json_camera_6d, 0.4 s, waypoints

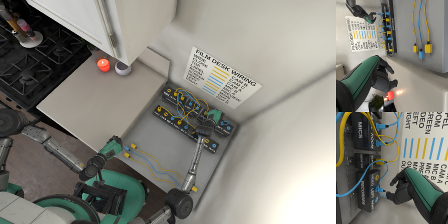R 294 47 974, 69 26 68, 1 -94 35, 10, tips 16 29 124, 15 64 125, 6 44 74, -10 40 66, -21 39 59. L -281 148 877, -30 -43 85, -94 28 -19, 10, tips 15 -29 124, 15 -64 126, 6 -44 74, -10 -40 66, -21 -39 59. Base. Camera 1028, 8 -35 -93
{"right": {"position": [0.294, 0.047, 0.974], "rotation": [-0.728, 0.230, 0.646, 0.013, -0.937, 0.348], "gripper": 0.010, "thumb": [0.016, 0.029, 0.124], "index": [0.015, 0.064, 0.125], "middle": [0.006, 0.044, 0.074], "ring": [-0.010, 0.040, 0.066], "little": [-0.021, 0.039, 0.059]}, "left": {"position": [-0.281, 0.148, 0.877], "rotation": [0.155, 0.859, 0.488, -0.941, 0.280, -0.193], "gripper": 0.010, "thumb": [0.015, -0.029, 0.124], "index": [0.015, -0.064, 0.126], "middle": [0.006, -0.044, 0.074], "ring": [-0.010, -0.040, 0.066], "little": [-0.021, -0.039, 0.059]}, "base": [0.000, 0.000, 0.000]}

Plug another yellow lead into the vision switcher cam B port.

{"right": {"position": [0.291, 0.045, 0.971], "rotation": [-0.734, 0.228, 0.640, 0.013, -0.937, 0.349], "gripper": 0.010, "thumb": [0.015, 0.028, 0.125], "index": [0.015, 0.064, 0.125], "middle": [0.006, 0.044, 0.074], "ring": [-0.010, 0.040, 0.066], "little": [-0.021, 0.039, 0.059]}, "left": {"position": [-0.294, 0.114, 0.866], "rotation": [0.155, 0.859, 0.487, -0.940, 0.279, -0.194], "gripper": 0.010, "thumb": [0.015, -0.030, 0.124], "index": [0.015, -0.065, 0.125], "middle": [0.006, -0.044, 0.074], "ring": [-0.010, -0.041, 0.065], "little": [-0.021, -0.040, 0.059]}, "base": [0.000, 0.000, 0.000]}
